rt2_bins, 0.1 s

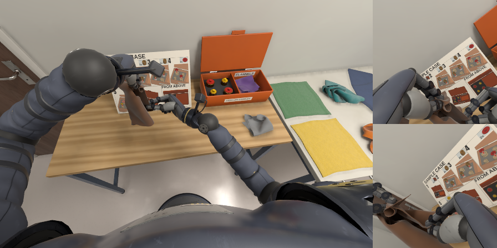R 475 76 1109, 3 100 -2, 99 -3 -13, 0, tips 14 40 125, 25 48 125, 6 51 126, -10 41 57, -22 42 51. L 483 100 1207, 26 0 -97, -97 0 -26, 0, tips 15 -42 124, 25 -52 126, 6 -54 125, -10 -43 56, -22 -42 51. Base. Head -8 58. Camera 118 -9 1525, 52 -7 -85, -14 -99 0

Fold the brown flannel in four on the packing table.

0 128 128 129 124 128 128 254 128 128 128 128 128 128 128 128 128 128 128 128 128 128 128 128 128 128 125 128 128 255 128 128 128 128 128 128 128 128 128 128 128 128 128 128 128 128 128 128 128 128
